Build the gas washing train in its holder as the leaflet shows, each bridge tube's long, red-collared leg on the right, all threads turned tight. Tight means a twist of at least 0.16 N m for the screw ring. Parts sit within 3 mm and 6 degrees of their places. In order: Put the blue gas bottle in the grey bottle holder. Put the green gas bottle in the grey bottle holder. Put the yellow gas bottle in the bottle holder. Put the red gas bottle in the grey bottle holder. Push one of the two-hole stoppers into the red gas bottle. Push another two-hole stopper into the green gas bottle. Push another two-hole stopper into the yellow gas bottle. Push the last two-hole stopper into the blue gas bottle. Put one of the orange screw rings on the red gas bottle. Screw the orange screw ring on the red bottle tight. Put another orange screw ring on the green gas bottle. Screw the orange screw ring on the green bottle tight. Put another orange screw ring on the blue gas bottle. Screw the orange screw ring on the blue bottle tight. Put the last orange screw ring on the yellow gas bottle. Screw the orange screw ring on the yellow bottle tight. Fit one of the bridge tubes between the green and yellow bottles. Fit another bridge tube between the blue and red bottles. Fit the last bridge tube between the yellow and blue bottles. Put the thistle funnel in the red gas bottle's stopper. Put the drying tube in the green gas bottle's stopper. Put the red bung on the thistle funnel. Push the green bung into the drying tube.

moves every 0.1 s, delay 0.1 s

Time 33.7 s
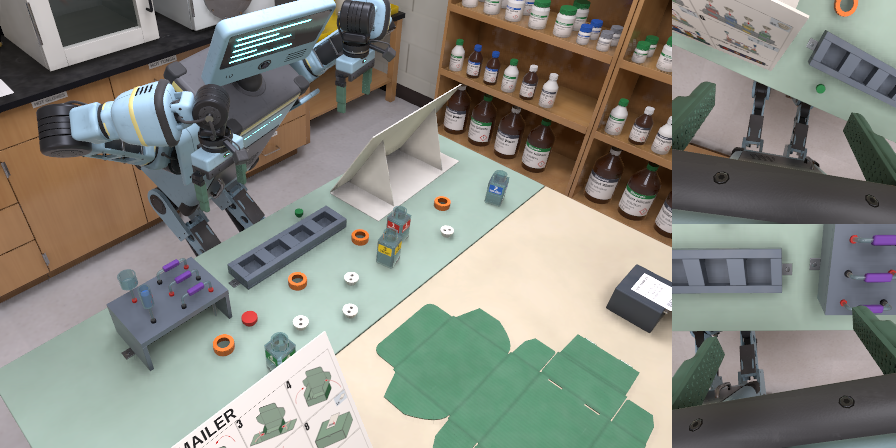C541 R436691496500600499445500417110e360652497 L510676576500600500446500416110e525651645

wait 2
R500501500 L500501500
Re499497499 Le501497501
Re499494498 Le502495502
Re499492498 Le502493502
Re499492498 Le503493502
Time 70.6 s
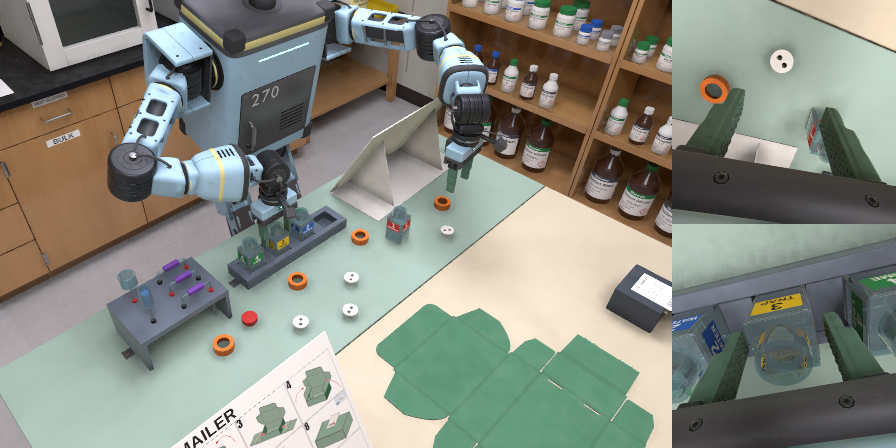C541 R460745518499600500427500431065e391673491 L578717543500600500438500422065e563650618

R500473500 L512488511500487500500
R501465500500501500500 L517483516500482500500e506487513
R510468502500505500500 L520480518500480500500
R520477505500510500509 L518481517500480500500
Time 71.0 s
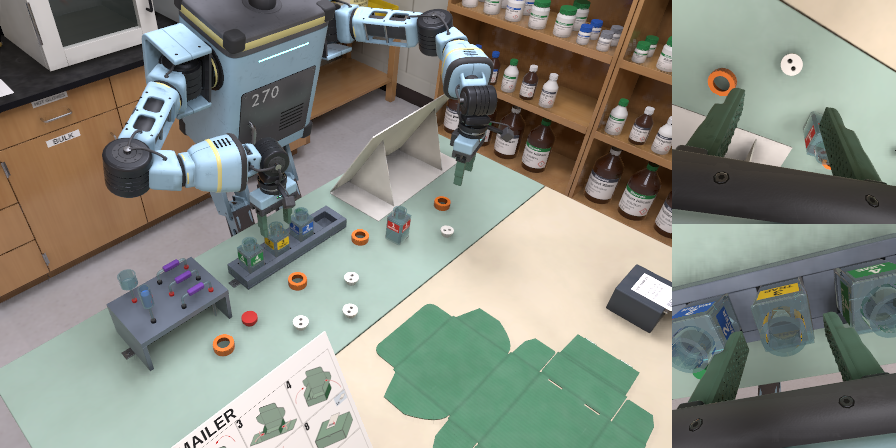C541 R460734518500600500427500432065e389669491 L583712548500600500452500412065e565647622

R534487508500517501500 L514488513501485500500
R546492510500524501500e551499497 L510491508500490500500
R556494512500529500500e560499501
R561493514500531500500 L501499501
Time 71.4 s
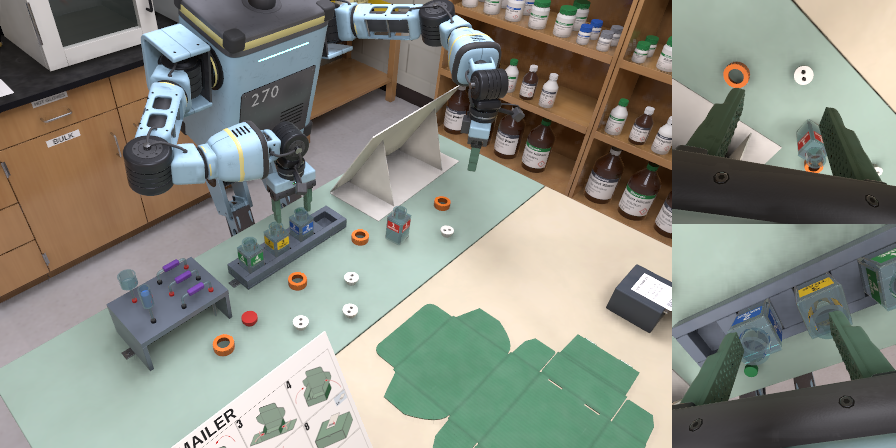C541 R474727522499600500413500451074e405668490 L589706554501600500474500404065e567644627

R563493515500532500500
R564494515500533500500
R564497514499533500500
R565501514499533499500e558500528
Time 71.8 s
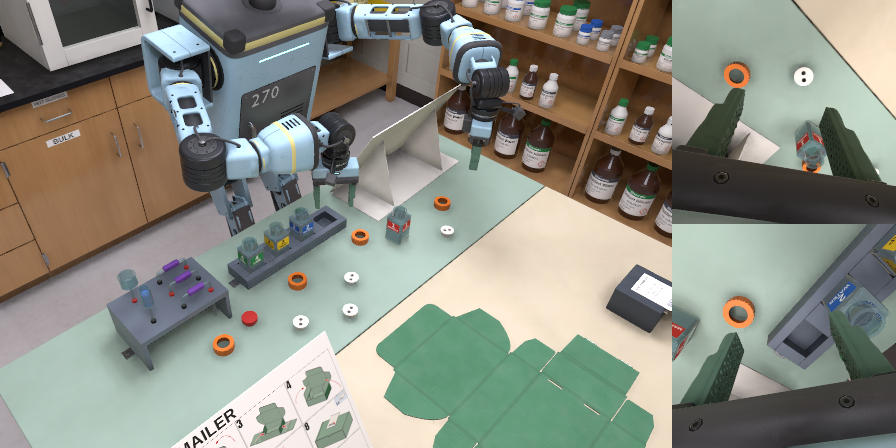C541 R500724528499600501400499497074e432668495 L589705554501600500474500403065e567644627

R563508514500532499500e553502532
R559514513500530499500
R550518511500526499500
R540515509499521499500
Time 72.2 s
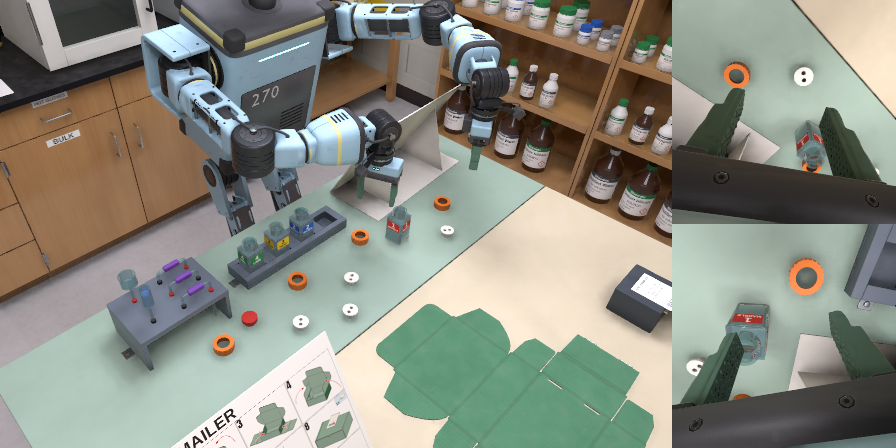C541 R527727535499600501410499543074e455670510 L589705554501600500474500403065e567644627

R528511505499514499500
R517507503499508499500
R507504500500504499500
R502501499
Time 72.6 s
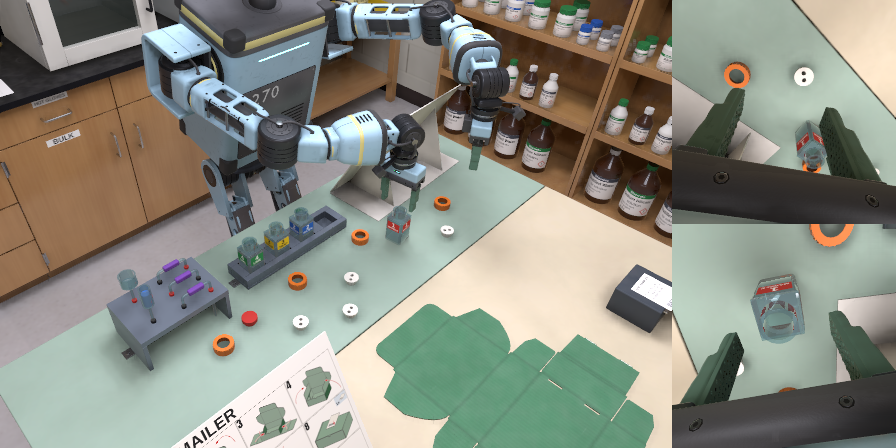C541 R540732538499600500422499562074e466672521 L589705554501600500474500403065e567644627

L500500500
hold
R500502500
R501508499499501500500
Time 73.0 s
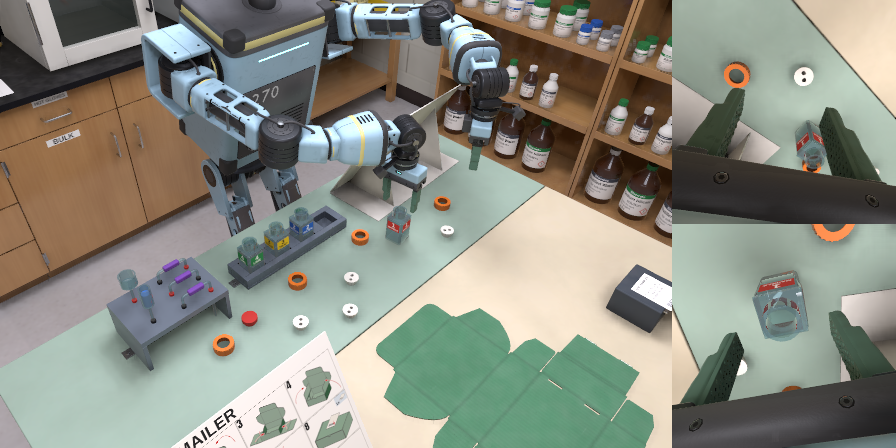C541 R540732538500600500423500563074e466672521 L589705554500600500474500403065e567644627

R502515498
R502522499500501500500
R502527500
R501525500
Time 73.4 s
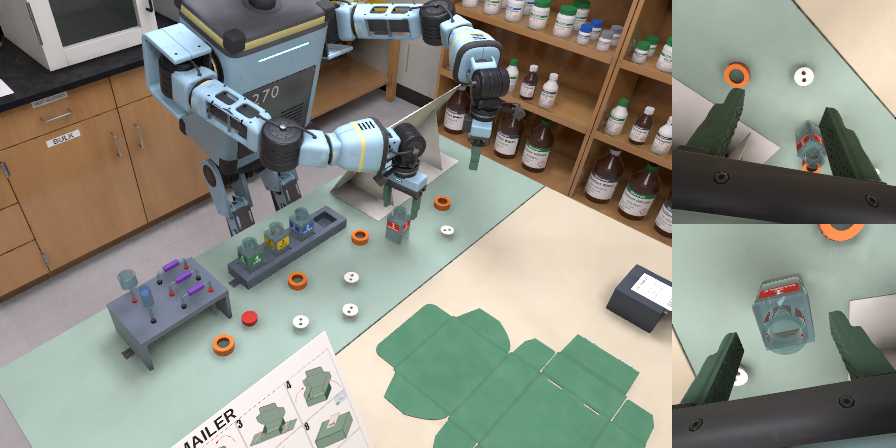C541 R541740537499600500424500564074e466675523 L589705554500600500474500403065e567644627

R500519500e501506503
R500511500
R500504500
hold
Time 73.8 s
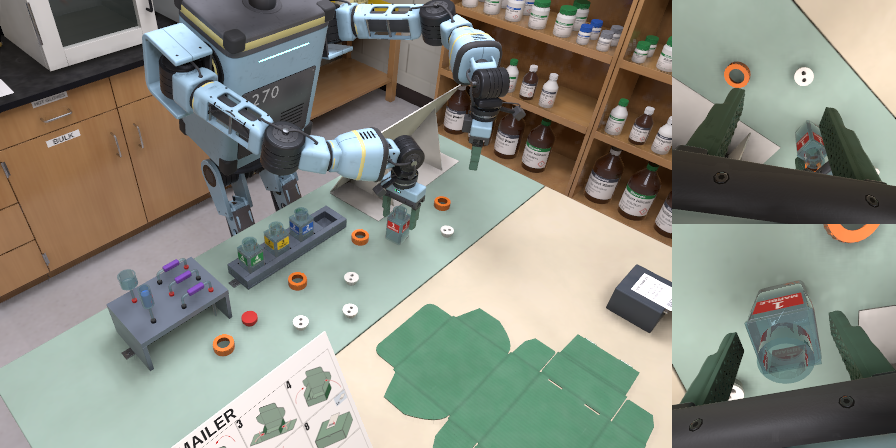C541 R541747537500600500424500565074e467679525 L589705554500600500474500403065e567644627

R500500500500500500460
R500500500500500500460
R500500500500500500460
R500500500500500500460
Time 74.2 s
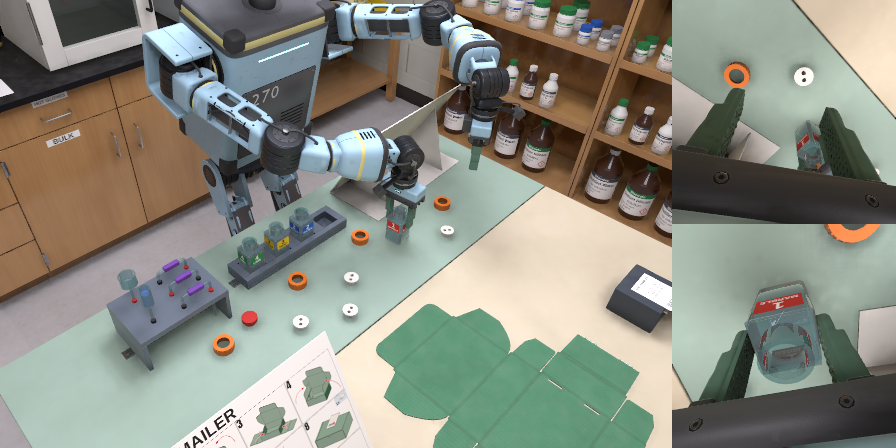C541 R541747537500600500424500565049e467679525 L589705554500600500474500403065e567644627

R500500500500500500490
R500500500500500500490
R500500500500500500490
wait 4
R500494500
R498487500500499500500
R493476501500495500500
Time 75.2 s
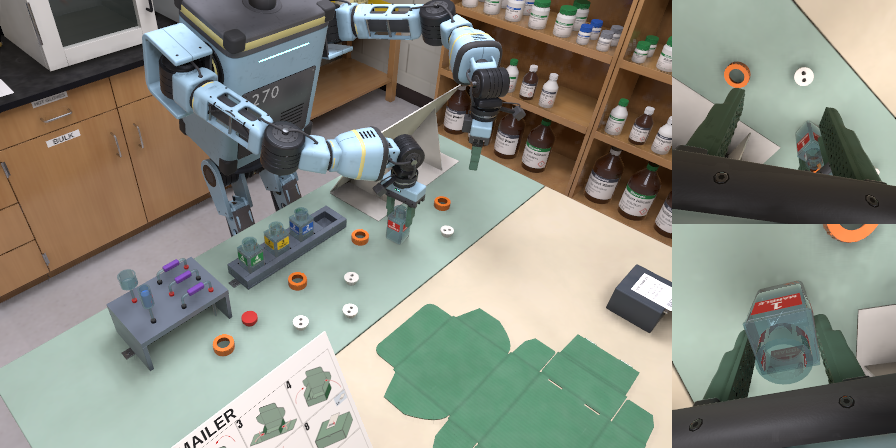C541 R541745537500600500423500564049e467679524 L589706554500600500474500403065e567644627

R486469503500489500500
R477461504500482500500
R470457506500476501500e480477474
R466456507500472501500e479475475
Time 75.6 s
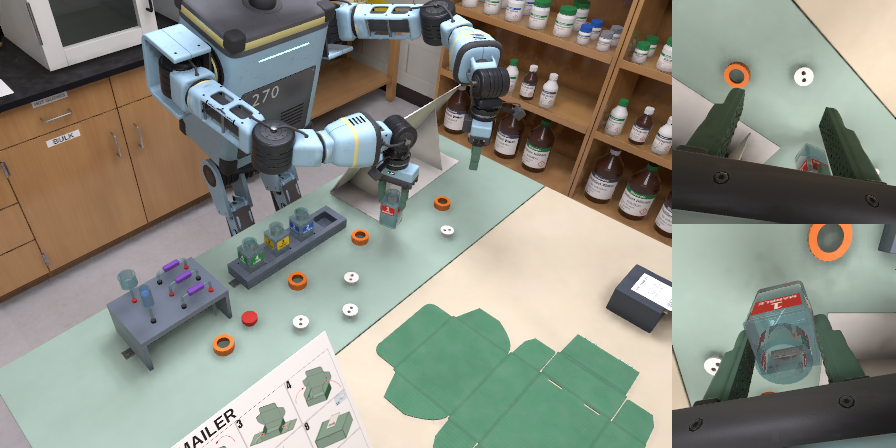C541 R534731539501600500412501548049e462673517 L589705554500600500474500403065e567644627

R464458507500471501500
R463469507501470501500
R462482508501469501500
R460503509500467501500
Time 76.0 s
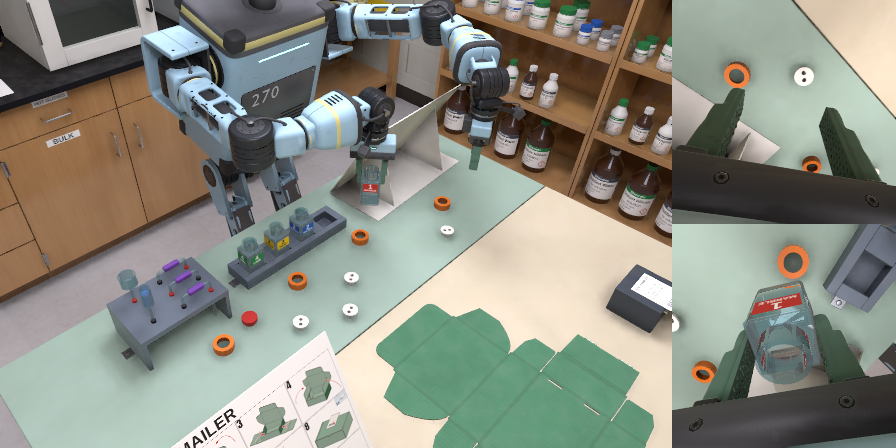C541 R519715542500600500400500506049e453664507 L589705554500600500474500403065e567644627

R460519509500466501500
R459529509500466501500e474512487
R460530509500467500500
R466526508501472500500
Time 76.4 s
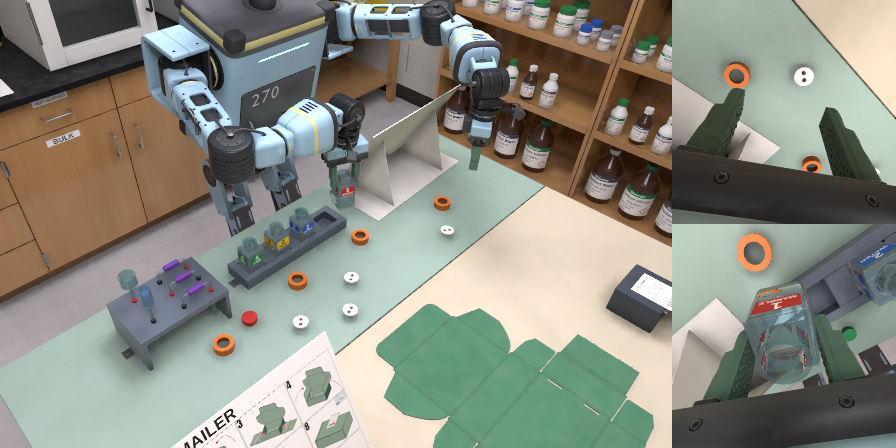C541 R502723545500600499410500457049e442667500 L589705554500600500474500403065e567644627

R474521506501478501500
R483513504500486501500
R489508502500491500500
R495504501
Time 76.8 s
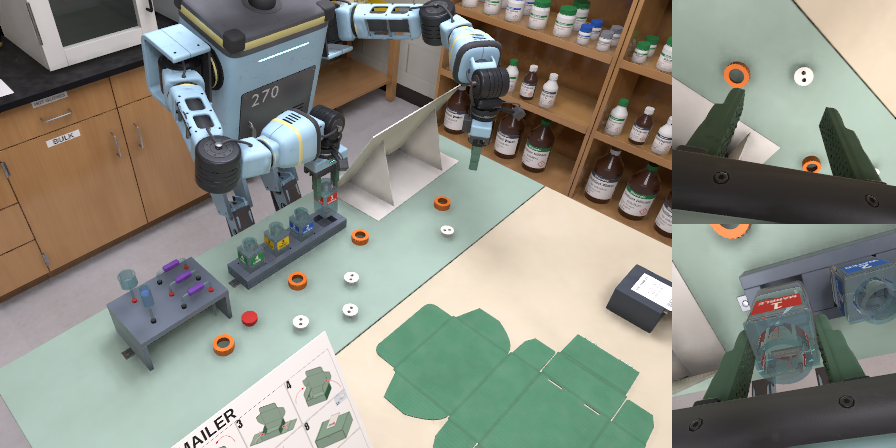C541 R491731548500600500426500433049e435672497 L589705554500600500474500403065e567644627

hold
hold
R501507500
R502514500
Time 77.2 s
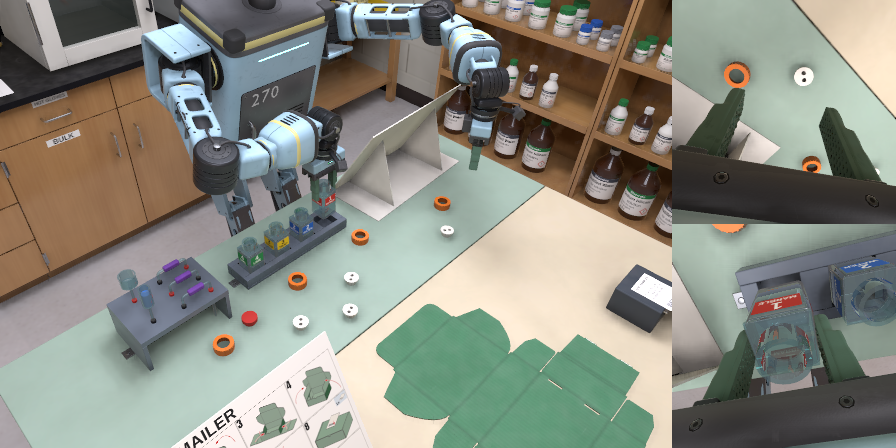C541 R491732548500600500427500431049e434672497 L589705554500600500474500403065e567644627

R501516501
R501516501
R501516500
R500516500
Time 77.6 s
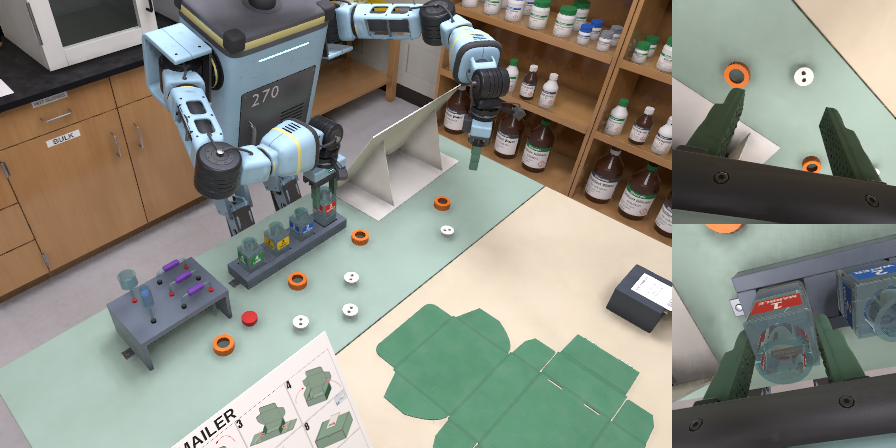C541 R491739548500600500427500431049e434676498 L589705554500600500474500403065e567644627

R500514500
R500510500
R500505500
hold
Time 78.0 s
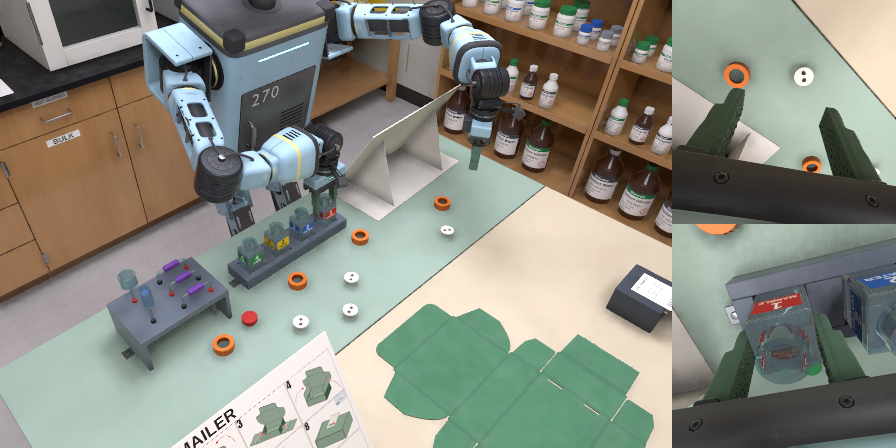C541 R491745548500600500427500431049e434679498 L589705554500600500474500403065e567644627

hold
hold
R500500500500500500516
hold
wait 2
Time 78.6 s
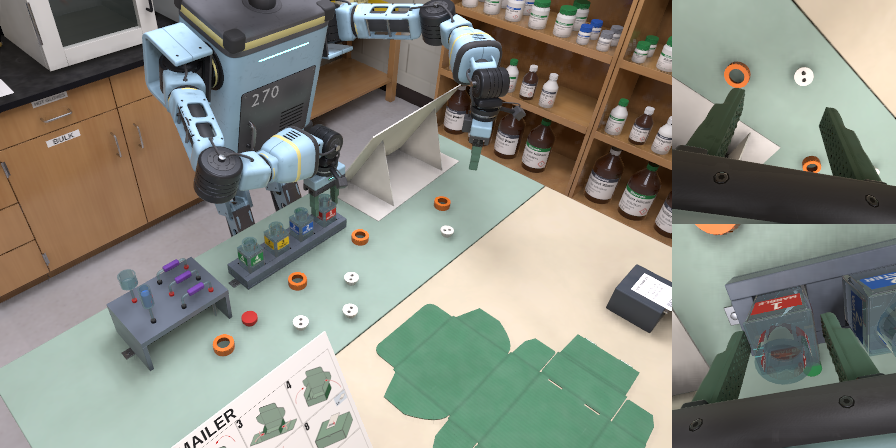C541 R491745548500600500427500431065e434680499 L589705554500600500474500403065e567644627

hold
hold
R500493500e501493498 L498507498500500500493
R500486500e502489497 L496516496
R500475500 L492531493
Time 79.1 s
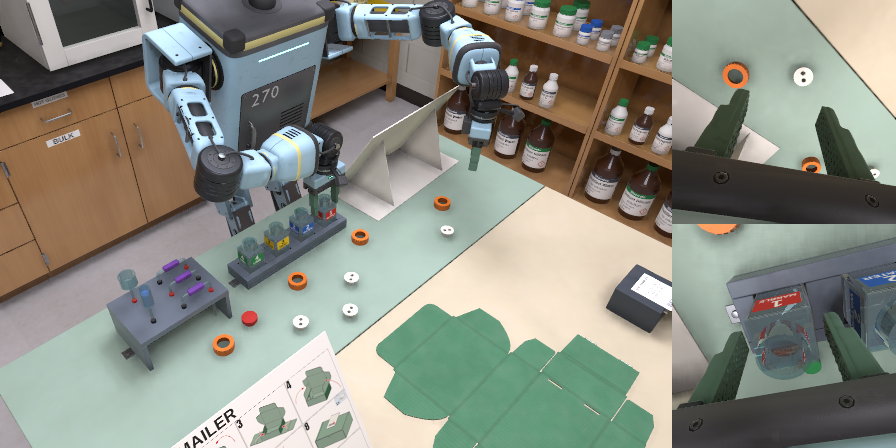C541 R491743548500600500427500431065e434678498 L589707553500600500474500403058e567644627

R499467498 L488545489
R496466491 L485555486
R491471481 L484561485
R485479467 L485557486
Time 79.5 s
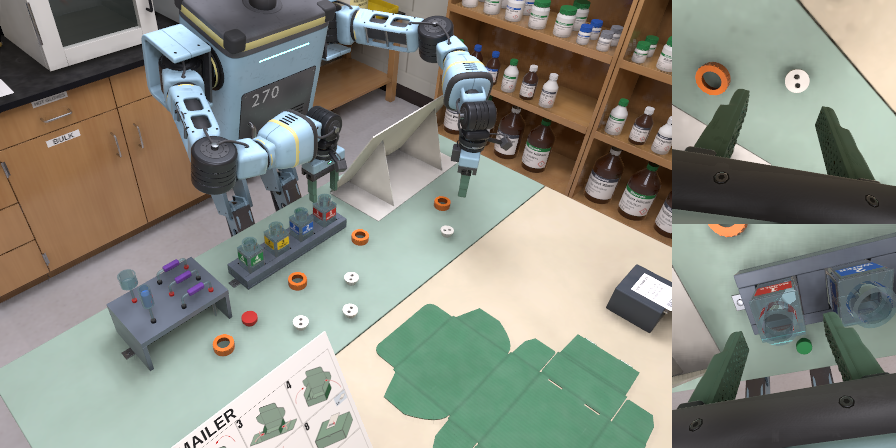C541 R490730545500600500427500431065e433672496 L584728548500600500474500403058e566653622

R480483455 L486550488e487527481
R477484449 L490536491e489519485
R475484446 L494522494
R475485445 L498510498
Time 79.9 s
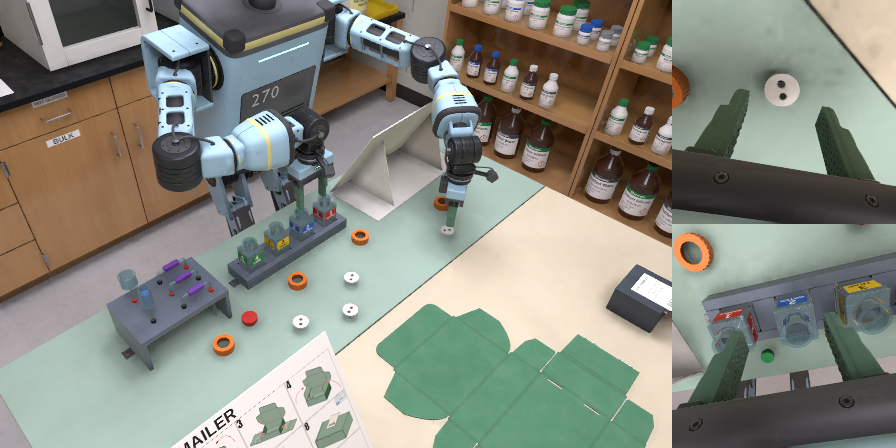C541 R481722526500600500427500431065e416666491 L579747544501600500474500403058e561665614

R475484445e457487498 L500502499
R475484445e462487501
R475484445e466490503 L500500501500499501500
R476483445 L500499500
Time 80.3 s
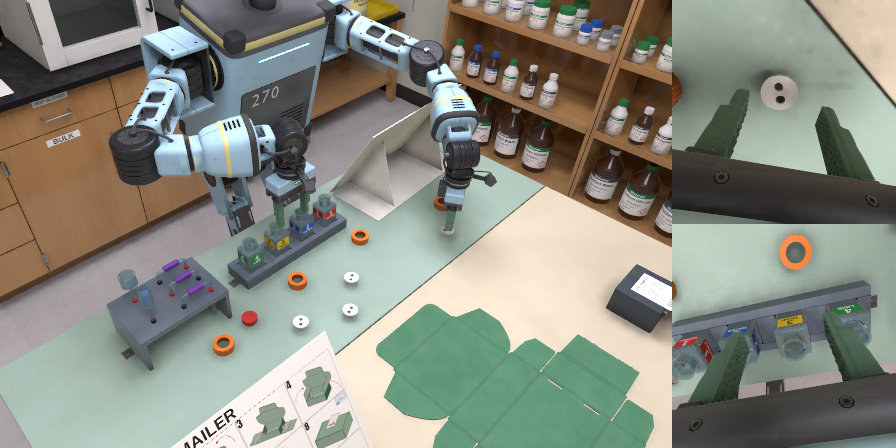C541 R471715502500600501427501431065e397661489 L578748543501600500474500403058e560667613

R476484445
R475484445499500501500
R475484445
R475484445
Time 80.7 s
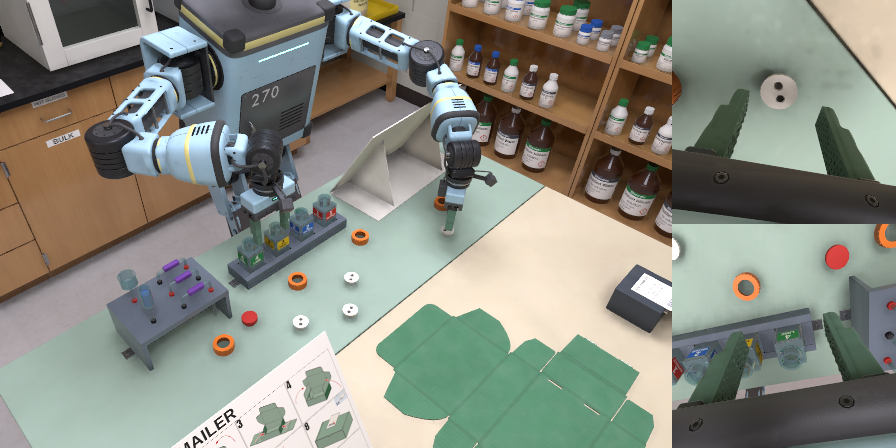C541 R460708478500600501427500431065e386658491 L578748543500600500475500403058e560667613

R476484446e493492502
R478485451
R482488459
R488492471
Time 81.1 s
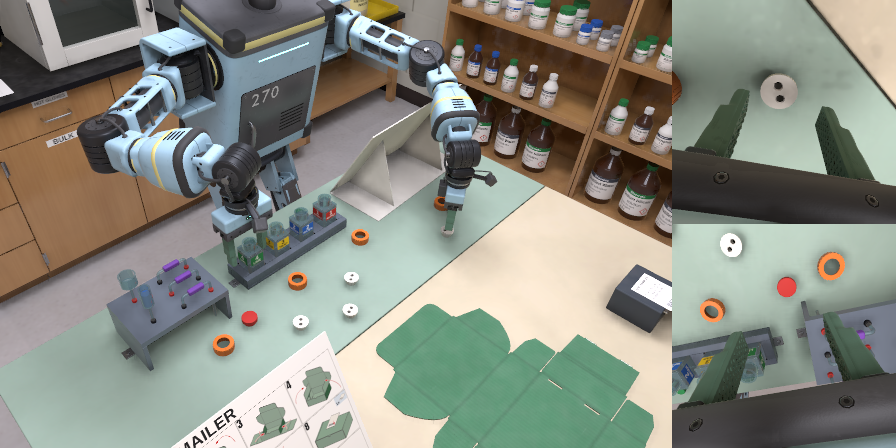C541 R450701456500600501427501431065e383656491 L578748543500600500475500403058e560667613

R493495482
R497497492
hold
hold
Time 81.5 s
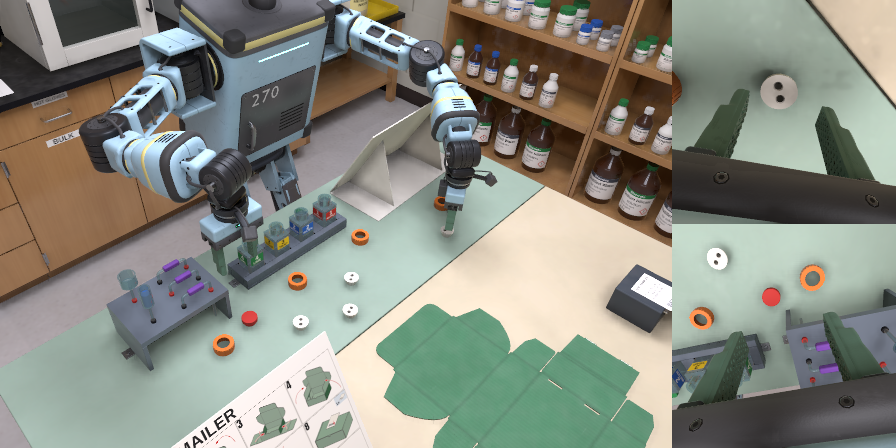C541 R447699450500600501427500431065e384655491 L578748543500600500475500403058e560667613

hold
R500501500 L500504501
L500509502
L499516503
